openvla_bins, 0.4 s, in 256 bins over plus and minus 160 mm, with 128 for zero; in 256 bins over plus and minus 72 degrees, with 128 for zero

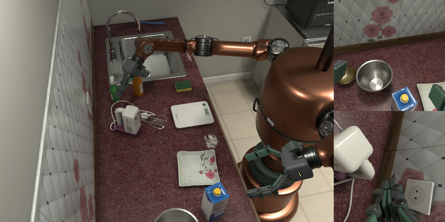R -239 -86 1407, -51 83 21, -47 -6 -88, 0. L 249 200 879, -81 36 46, 20 -58 79, 138. Camera 1231, -1 -66 -75

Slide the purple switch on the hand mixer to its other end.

103 147 145 126 132 128 1 128 128 128 128 128 128 255
